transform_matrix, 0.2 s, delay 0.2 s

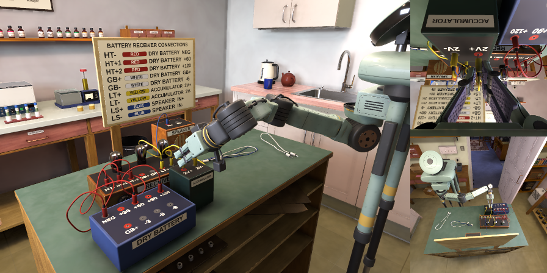R 482 631 158, 78 0 -63, 1 100 0, 11. Base. Camera -72 1071 482, 68 -64 -35, -68 -73 1
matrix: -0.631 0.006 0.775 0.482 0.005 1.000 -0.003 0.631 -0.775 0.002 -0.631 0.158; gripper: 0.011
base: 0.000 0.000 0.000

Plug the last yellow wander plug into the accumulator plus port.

matrix: -0.856 0.009 0.517 0.483 0.007 1.000 -0.007 0.631 -0.517 -0.002 -0.856 0.157; gripper: 0.001
